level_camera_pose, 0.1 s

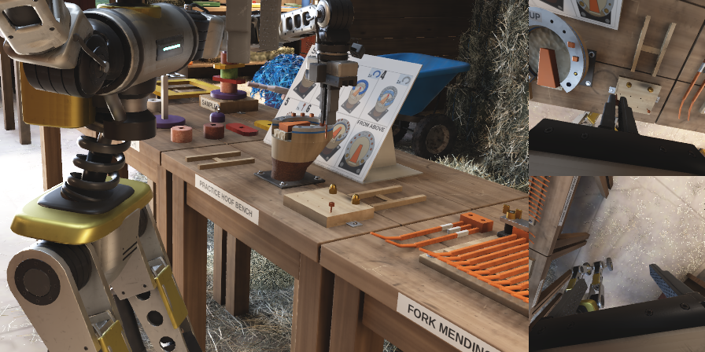R -7 69 674, 0 100 0, -24 0 -97, 110. L 142 281 1336, 0 100 0, 53 0 -85, 7. Base. Camera 452, 1 29 96, 100 -4 0
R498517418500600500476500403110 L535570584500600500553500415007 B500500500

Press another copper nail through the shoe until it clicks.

L537566597500600500553500415000
